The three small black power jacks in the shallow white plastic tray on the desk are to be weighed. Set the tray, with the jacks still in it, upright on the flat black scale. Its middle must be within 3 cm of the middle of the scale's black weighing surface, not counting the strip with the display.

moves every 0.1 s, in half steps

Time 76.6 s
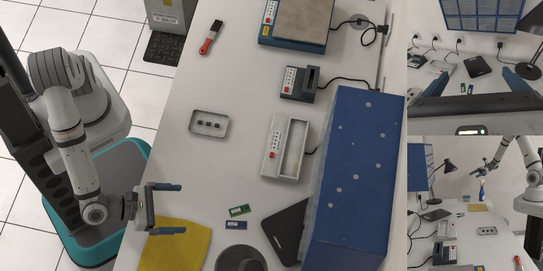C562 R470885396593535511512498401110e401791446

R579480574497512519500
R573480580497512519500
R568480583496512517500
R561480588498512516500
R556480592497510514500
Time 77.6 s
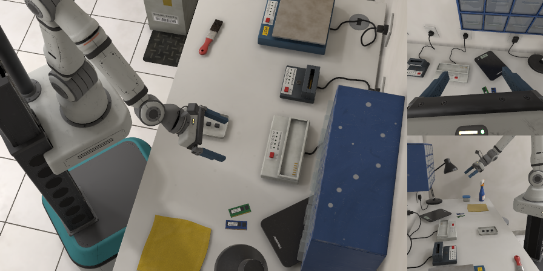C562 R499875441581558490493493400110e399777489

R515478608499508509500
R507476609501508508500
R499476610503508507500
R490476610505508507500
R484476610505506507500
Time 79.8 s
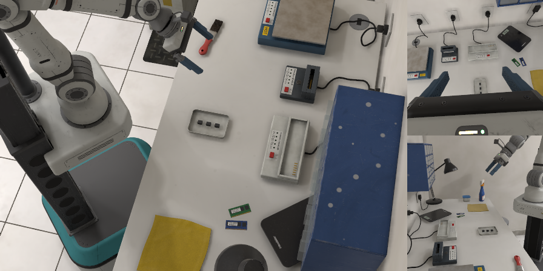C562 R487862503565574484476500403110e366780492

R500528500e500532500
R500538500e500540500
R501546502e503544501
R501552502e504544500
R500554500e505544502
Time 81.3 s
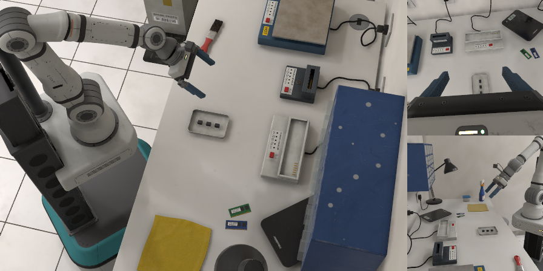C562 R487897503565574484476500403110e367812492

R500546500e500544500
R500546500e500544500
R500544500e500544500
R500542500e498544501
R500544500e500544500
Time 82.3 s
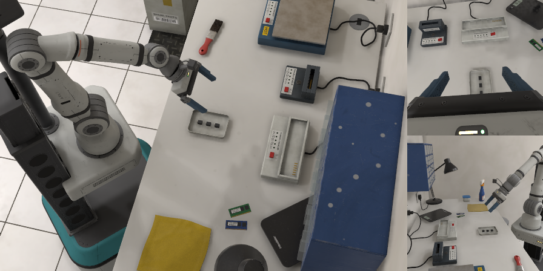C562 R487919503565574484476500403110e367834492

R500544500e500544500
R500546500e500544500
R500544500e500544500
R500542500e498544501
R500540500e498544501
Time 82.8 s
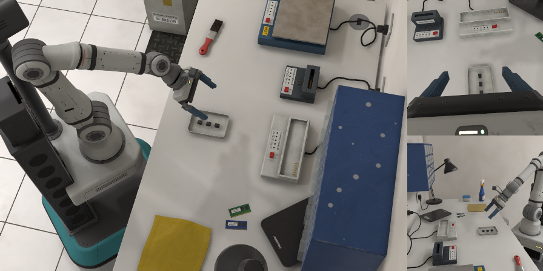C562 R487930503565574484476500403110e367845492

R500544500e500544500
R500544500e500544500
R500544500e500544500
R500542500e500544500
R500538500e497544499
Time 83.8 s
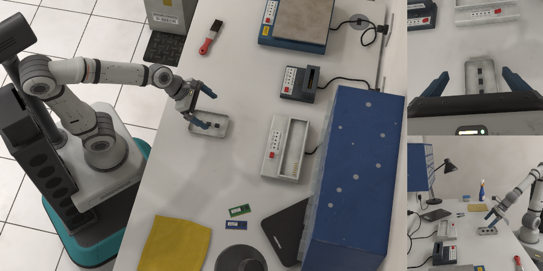C562 R487945503565574484476500403110e366864492

hold
R505516491
R511532485
R513548484
R510554487
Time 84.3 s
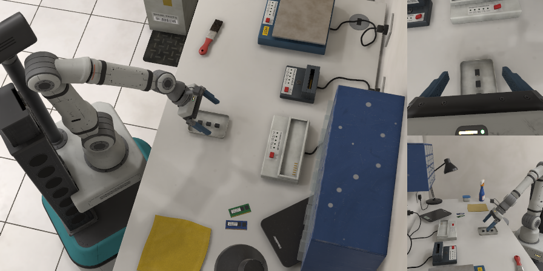C562 R489952501565574484476500403110e370862494

R505552491503500501500
R502544495
R502532499
R500524500
R500514500
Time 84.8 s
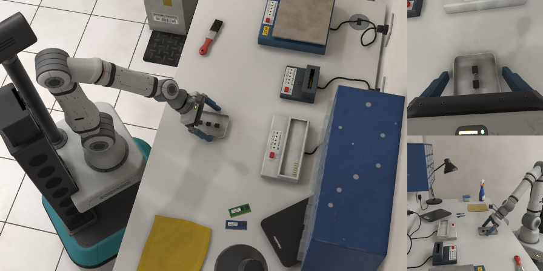C562 R489961500565575485476501403110e378861495

hold
hold
R500500500500500500469
hold
hold
hold
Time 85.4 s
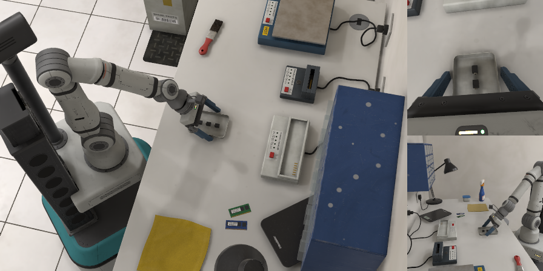C562 R489961500565575484476500403103e378861496

hold
hold
hold
hold
R502478499
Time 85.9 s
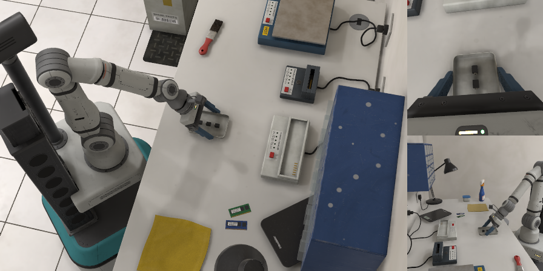C562 R489961500565575484476501403089e378861496

R503456497
R507432491500504500500
R516426481500506500500
R534432456500512500500
R552446432500518500500
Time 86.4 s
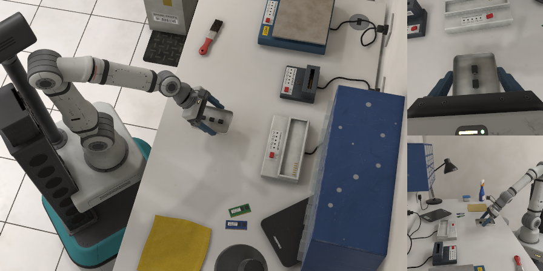C562 R494945494564575481470501404089e372862495

R565466416498522501500
R567480410497526499500
R568492406497528499500
R567496404499528498500
R565500405499528498500
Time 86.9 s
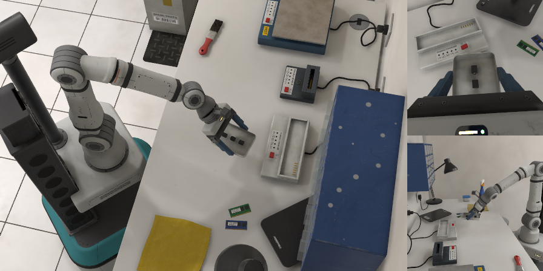C562 R511942471558575468450501413089e389861497

R563504406499530498500
R563508406498530501500
R564510403498530501500
R563510404499530498500
R561512404499530498500
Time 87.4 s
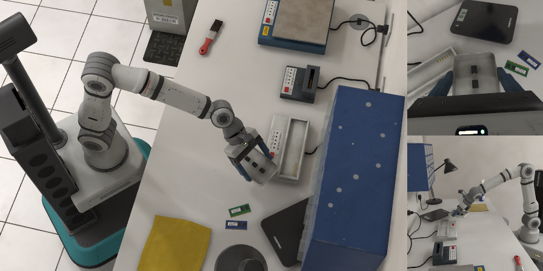C562 R526944447547575454430501429089e412864493

R561512404497530499500
R561514404498528501500
R560514403497528499500
R558516403499526498500
R558518403499524498500
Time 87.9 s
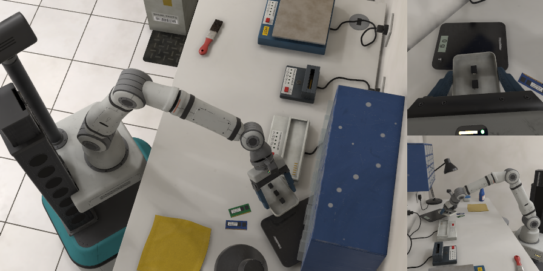C562 R541948423535575444415500447089e434873484

R555518407497522499500
R550518415497516499500
R545518424497510499500
R539516435499506498500
R532516446
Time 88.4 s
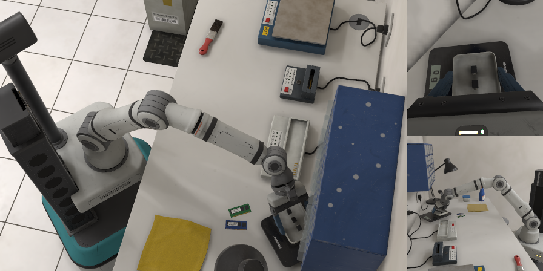C562 R552952404529575440410500457089e450886473

R525512460
R519510471
R510506483
hold
hold
hold
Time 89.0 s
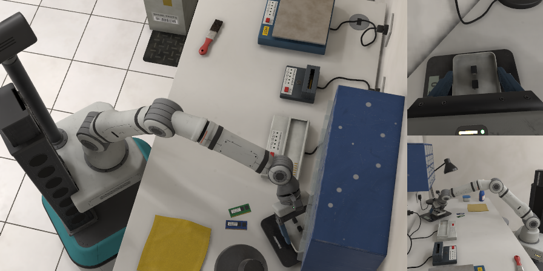C562 R556954398529574440410501457089e454891469

hold
R500504500
R500510500
R500512500
R500512500
R500510500
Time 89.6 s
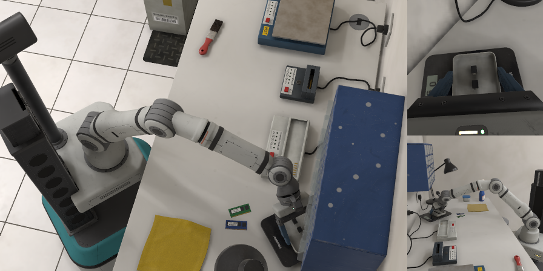C562 R556956399529574440410501457089e455891469

R500512500
R500512500
R500500500
hold
hold
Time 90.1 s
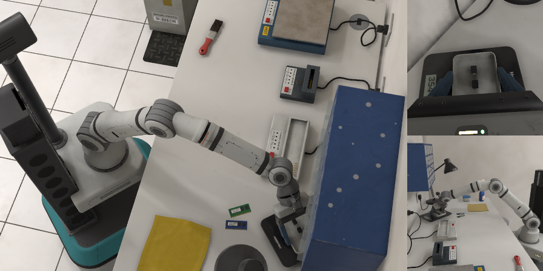C562 R556957398529574440410500457089e455892469

hold
hold
hold
R500500500500500500521
hold
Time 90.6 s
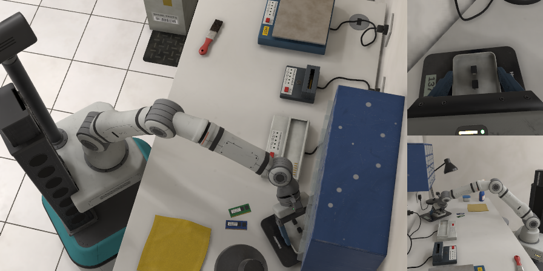C562 R556957399529574440410500457092e455892469

hold
hold
R498498501
R496480506
R491460516
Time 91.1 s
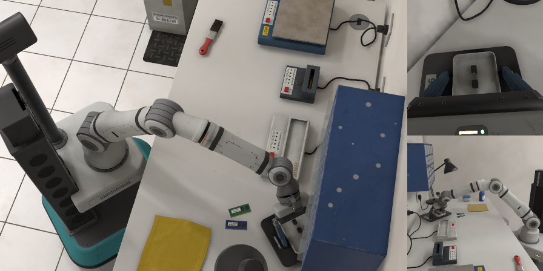C562 R556956399529574440410500457110e455891469

R486438529
R480430541
R476432548
R475442551
R478456548
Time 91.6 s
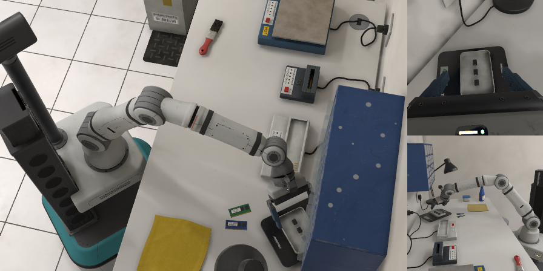C562 R551941409529574440410501457110e447883476

R481466538
R488480524
hold
hold
hold
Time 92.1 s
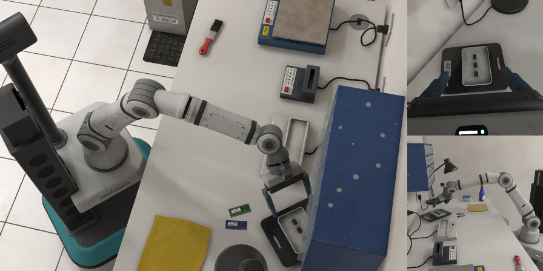C562 R548936414529574440410500457110e443879479

hold
hold
hold
hold
hold
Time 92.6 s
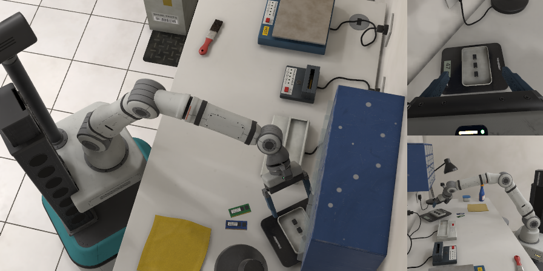C562 R548936414529574440410500457110e443879479

hold
hold
hold
hold
hold
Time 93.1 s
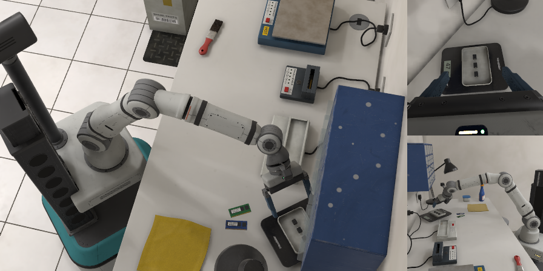C562 R548936414529574440410500457110e443879479

done
